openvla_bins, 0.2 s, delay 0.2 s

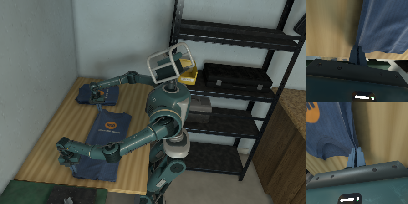R -418 60 1973, 12 83 54, -99 7 12, 4. L -458 401 1455, 11 83 54, 99 -7 -10, 3. Base. Camera 2025, 9 -83 -55

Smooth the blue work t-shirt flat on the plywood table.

122 132 131 127 125 132 3 120 132 131 129 125 132 4 128 128 128
